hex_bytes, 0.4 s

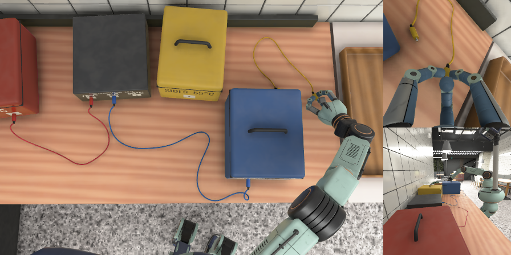R 474 1152 328, -20 67 72, 95 -3 30, 13, tips 0 -13 139, 3 10 144, 18 -11 96. Base. Camera 1192, 1 98 18, 100 -2 0

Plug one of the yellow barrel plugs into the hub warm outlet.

B377BC61A7FE7CD85CFFF800800800800800800800800800800800800
